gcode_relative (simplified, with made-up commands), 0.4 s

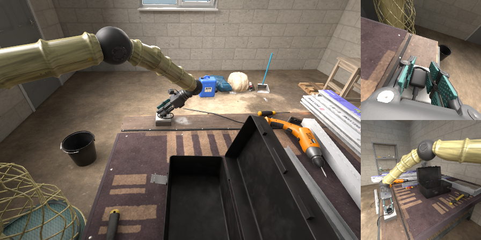R 836 -276 76, -56 55 -62, 71 71 -2, 35. Camera 256 -936 654, 60 53 -59, 67 -74 1

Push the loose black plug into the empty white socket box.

G91 G1 X-0.1 Y0.0 Z-2.0 A0.0 B-0.2 C0.0 S74.9
